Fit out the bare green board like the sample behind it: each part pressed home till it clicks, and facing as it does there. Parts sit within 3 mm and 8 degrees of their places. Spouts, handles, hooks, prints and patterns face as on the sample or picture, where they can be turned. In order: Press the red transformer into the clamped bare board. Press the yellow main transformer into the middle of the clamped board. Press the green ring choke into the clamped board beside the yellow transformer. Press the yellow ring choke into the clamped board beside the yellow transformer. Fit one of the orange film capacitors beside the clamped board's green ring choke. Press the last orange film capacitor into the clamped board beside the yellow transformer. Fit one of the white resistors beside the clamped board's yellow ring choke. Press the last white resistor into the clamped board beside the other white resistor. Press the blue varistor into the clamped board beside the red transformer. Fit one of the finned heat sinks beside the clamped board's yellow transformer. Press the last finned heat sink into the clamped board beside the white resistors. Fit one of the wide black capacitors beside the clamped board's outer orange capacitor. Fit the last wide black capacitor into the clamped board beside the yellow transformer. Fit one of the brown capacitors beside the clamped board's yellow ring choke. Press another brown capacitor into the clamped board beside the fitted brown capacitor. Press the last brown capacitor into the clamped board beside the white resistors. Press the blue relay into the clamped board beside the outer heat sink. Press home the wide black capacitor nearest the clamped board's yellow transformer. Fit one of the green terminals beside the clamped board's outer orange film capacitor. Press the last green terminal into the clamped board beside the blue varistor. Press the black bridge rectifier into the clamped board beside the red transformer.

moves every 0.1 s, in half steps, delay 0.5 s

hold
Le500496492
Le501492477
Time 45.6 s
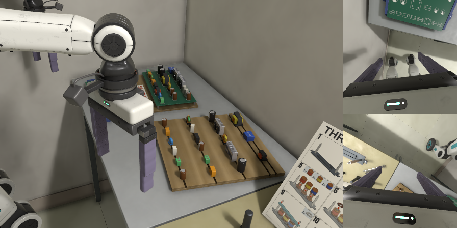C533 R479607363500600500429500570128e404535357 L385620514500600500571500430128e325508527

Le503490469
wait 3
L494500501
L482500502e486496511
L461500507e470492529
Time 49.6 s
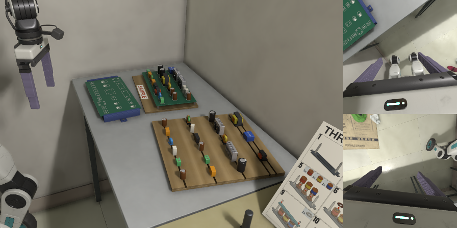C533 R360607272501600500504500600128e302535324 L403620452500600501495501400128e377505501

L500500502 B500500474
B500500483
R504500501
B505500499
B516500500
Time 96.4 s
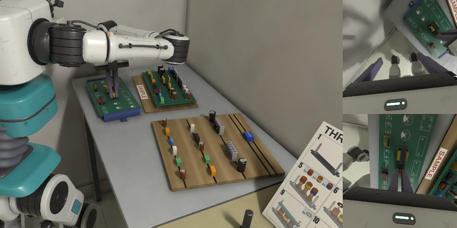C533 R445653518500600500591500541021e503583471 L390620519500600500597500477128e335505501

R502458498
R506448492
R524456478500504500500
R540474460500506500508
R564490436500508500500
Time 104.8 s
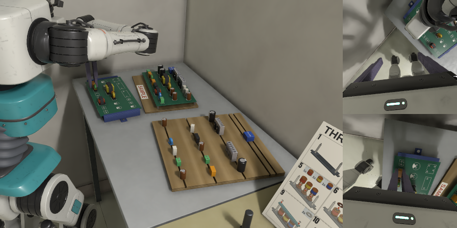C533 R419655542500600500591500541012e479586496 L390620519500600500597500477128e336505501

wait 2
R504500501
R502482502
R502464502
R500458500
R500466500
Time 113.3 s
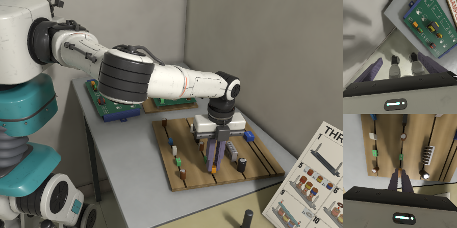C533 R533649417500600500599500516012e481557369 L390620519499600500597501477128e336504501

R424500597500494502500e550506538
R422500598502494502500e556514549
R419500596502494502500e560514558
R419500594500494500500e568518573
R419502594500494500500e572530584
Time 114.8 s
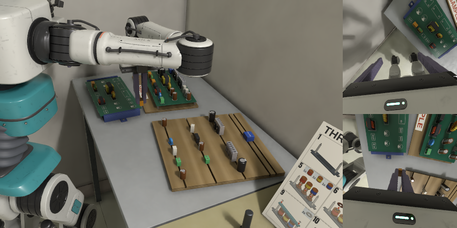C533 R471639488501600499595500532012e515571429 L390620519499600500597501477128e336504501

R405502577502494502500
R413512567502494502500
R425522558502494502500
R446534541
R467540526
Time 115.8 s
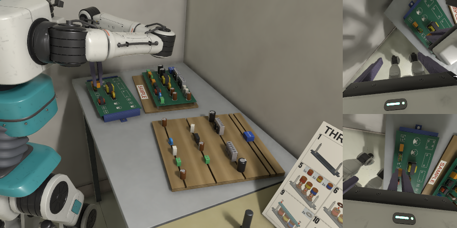C533 R428645525500600500591500540012e492585486 L390620519500600500597501477128e335505501

hold
R500500500
hold
hold
R500506500
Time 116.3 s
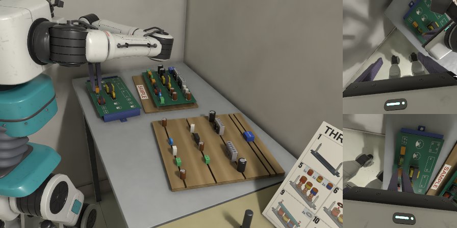C533 R427650525500600500591500541012e491587486 L390620519500600500597500477128e335505501

R500512500
R500514500
R500514500
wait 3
R500506498
R500514498
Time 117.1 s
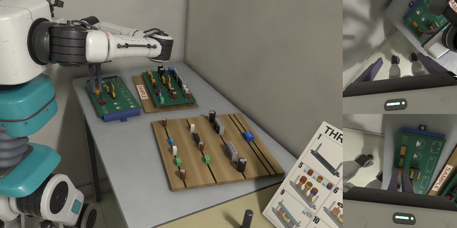C533 R427652525500600500591500541012e491588485 L390620519500600500597500477128e335505501

R500520498
R500526498
R500530498
R502536498
hold
hold
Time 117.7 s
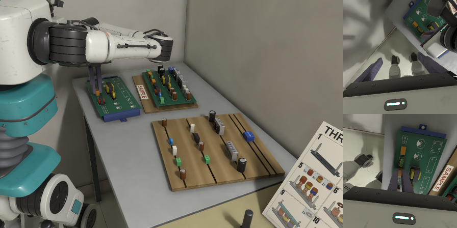C533 R427653525500600501591500541012e491588485 L390620519500600500597500477128e335505501

R500520498
R500508500498500500513
R500504500
hold
hold
R500502500
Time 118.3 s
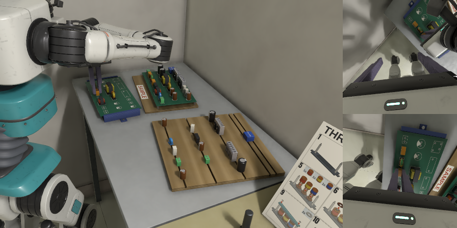C533 R427653525500600501591500541012e491588485 L390620519500600500597500477128e336505501

hold
R500498500
R500488500
R500476500
R500458500
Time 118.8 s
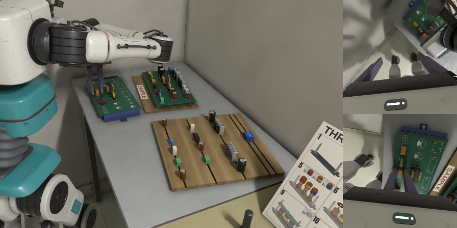C533 R427653525500600500591500541025e491589485 L390620519500600500597500477128e335505501

R503448497
R516456490500504498500
R534474480500508498505
R561488464500512500500
R583498448498516500500e567488417
R597502439498518500500e569482398
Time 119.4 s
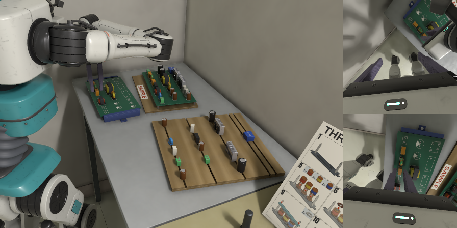C533 R427646525500600500591500541025e492585486 L390620519500600500597500477128e335505501

R603500438500520500500
R605500437500520500500
R604500435498520500500
R604502435498522498500
R604500435498522498500
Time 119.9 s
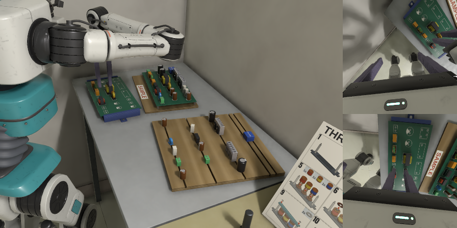C533 R442641516500600500595500531030e505581469 L390620519500600500597500477128e335505501

R606500435498520500500
R606500435500520500500
R604500435500522498500
R605500437500522498500
R605500437500520498500e473472416
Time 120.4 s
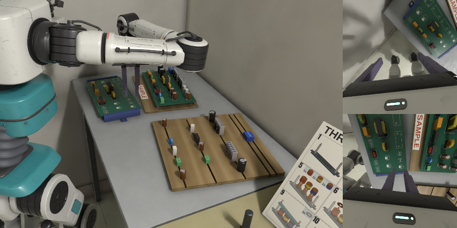C533 R471642498500600500599500512030e515573434 L390620519500600500597500477128e335505501

R602500436500520498500
R592504444500518500500
R579508451498516500500
R558516466498512498500
R534524478500508498500
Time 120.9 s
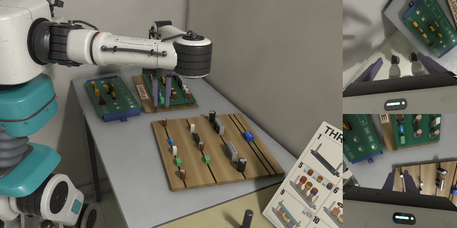C533 R500641481500600500600500492030e510563405 L390620519500600500597500477128e335505501

R516524490
R505518497
R500512500
hold
R500502500
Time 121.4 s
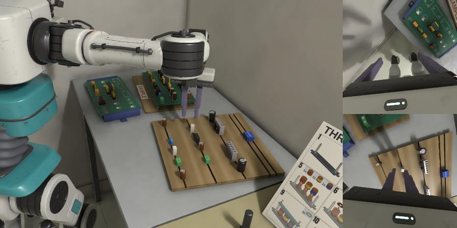C533 R521644468499600500597501478030e506559397 L390620519500600500597500477128e335505501

hold
hold
hold
R498510500500498500500
R498522500500496500500
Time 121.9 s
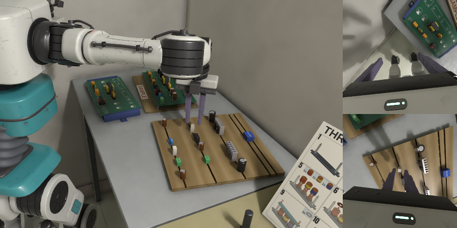C533 R522648467500600500597500477030e506559397 L390620519500600500597500477128e335505501

R498528500
R500530500500498500500
R500524500
R500518500500500500470
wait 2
R500500500
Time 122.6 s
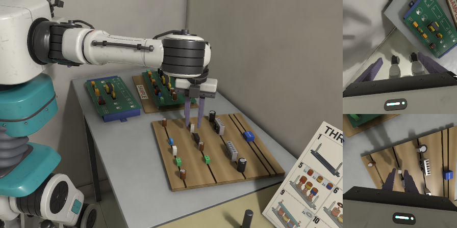C533 R522652468500600500598500479030e507560399 L390620519500600500597500477128e336505501

hold
hold
R500498500
R498490500
R497478503500498500500
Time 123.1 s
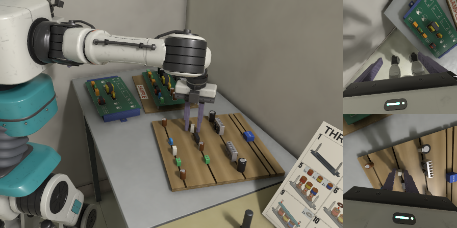C533 R522656468500600500598500479026e508560399 L390620519500600500597500477128e336505501

R483464514500494500500e499506496
R465456528500490500500
R440466551500482500500
R417482568498474500500
R401494580498470500500
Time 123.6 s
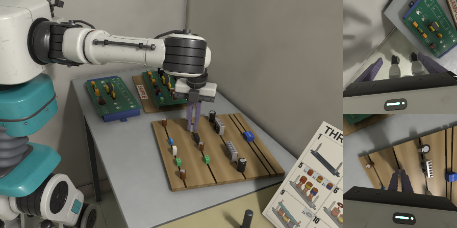C533 R522653468500600500598500480011e507560399 L390620519500600500597500477128e336505501

R396498583500470502500
R394500585500470502500
R392500586500468502500
R394500585502468500500
R398500583502470500500e492536627
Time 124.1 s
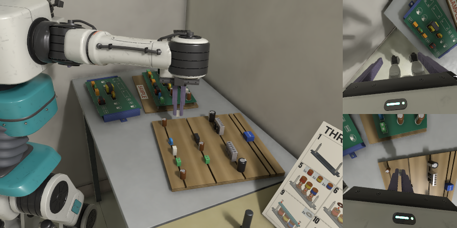C533 R506646480501600500600499496011e510563405 L390620519500600500597501477128e336504501

R407502577500472502500e482524621
R418502566500476502500e476522602
R442508544502484502500
R465514526502490500500
R485514514500494500500
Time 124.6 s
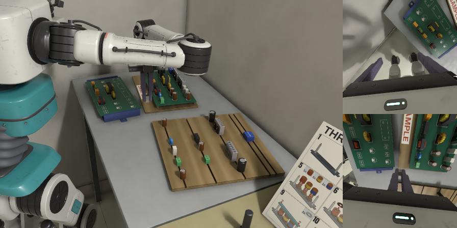C533 R474646505501600500596500528011e514576442 L390620519499600500597501477128e336504501

R495512505
R498508500
R500504500
R500502500
hold
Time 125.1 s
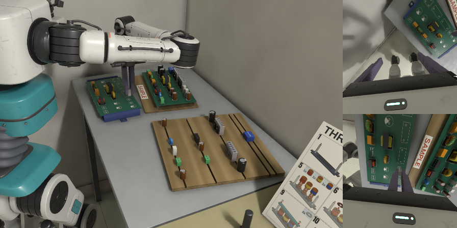C533 R461648516501600500591500541011e510580459 L390620519500600500597501477128e336505501

hold
hold
R502506500
R502512498
R500514498
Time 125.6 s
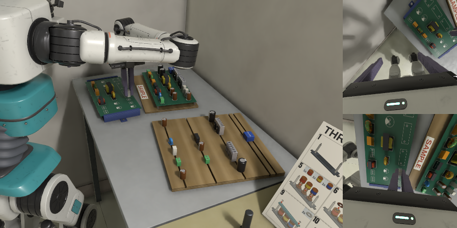C533 R460650517500600500591500541011e509581460 L390620519500600500597500477128e336505501

R500514500
hold
hold
R500500500
hold
hold
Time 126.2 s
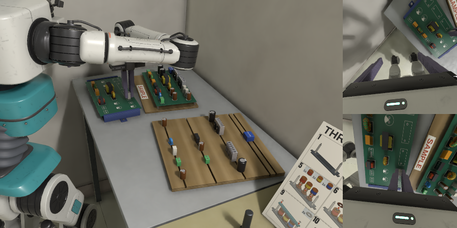C533 R460652516500600500591500541011e509582460 L390620519500600500597500477128e335505501

R500506500
R500512498
R500518498
R500524498
R500528498
R500532498
R500534498
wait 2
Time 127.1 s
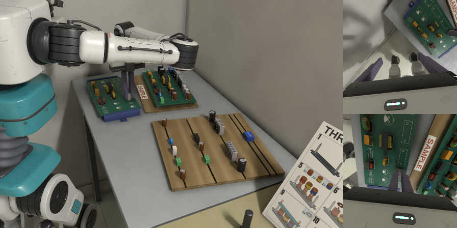C533 R460653516500600500591500541011e509583459 L390620519500600500597500477128e336504501

R500520498
R500506500500500502513
R500504500
R500504500500500500500
hold
hold
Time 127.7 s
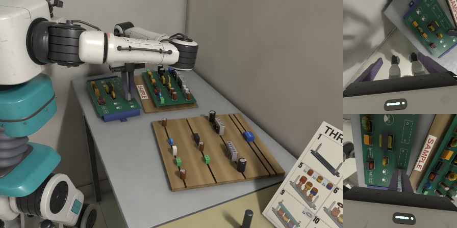C533 R460653516501600500591500541011e509583459 L390620519500600500597500477128e336505501

hold
hold
hold
R500502500
hold
R500498500
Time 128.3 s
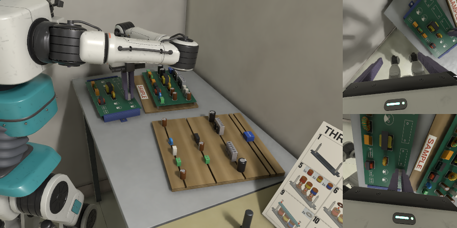C533 R460653516500600500591500541011e509583459 L390620519500600500597500477128e335505501

R500490500
R500478500
R502462498
R505454493500500500506
R517464474500502500500
R532482450500504500500
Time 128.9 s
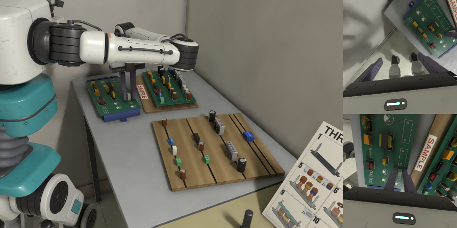C533 R460653516500600500591500541024e509583459 L390620519500600500597500477128e335505501

R547494426500506500500
R558500405498508500500
R566500393498508500500
R567500390500508500500
R565500389500510500500
